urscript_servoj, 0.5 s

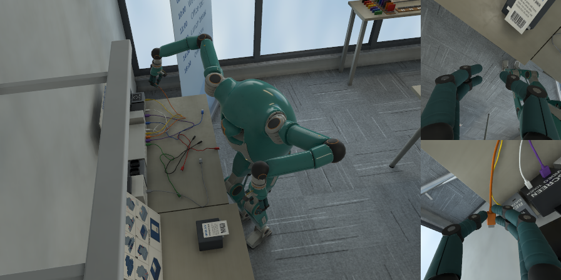R joints 103 145 -111 92 100 -63 -51, 152 -748 920, 8 -19 -98, 96 30 2, 9, tips 0 -14 145, 12 9 147, -12 15 147. L joints 84 115 -61 122 -69 82 -60, 361 404 986, 1 -5 -100, 1 -100 5, 30, tips 0 24 145, 12 -23 146, -12 -23 146. Torso joints 432. Base. Camera 1071 1097 2312, -42 -59 -69, -79 62 -5
servoj([1.8040, 2.5337, -1.9401, 1.6101, 1.7515, -1.1064, -0.8911]) # right
rq_move(236) # right
set_thumb([0.000, -0.014, 0.145]) # right
set_index([0.012, 0.009, 0.147]) # right
set_middle([-0.012, 0.015, 0.147]) # right
servoj([1.4603, 2.0056, -1.0581, 2.1239, -1.1968, 1.4289, -1.0440]) # left
rq_move(194) # left
set_thumb([0.000, 0.024, 0.145]) # left
set_index([0.012, -0.023, 0.146]) # left
set_middle([-0.012, -0.023, 0.146]) # left
set_torso([0.432])
set_base([0.000, 0.000, 0.0000])

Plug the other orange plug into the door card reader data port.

servoj([1.8904, 2.2436, -2.3675, 1.3717, 2.1542, -0.9234, -1.7665]) # right
rq_move(255) # right
set_thumb([0.000, -0.004, 0.142]) # right
set_index([0.012, 0.003, 0.144]) # right
set_middle([-0.012, 0.006, 0.144]) # right
set_middle([-0.012, -0.024, 0.146]) # left
set_base([0.000, 0.000, 0.0001])
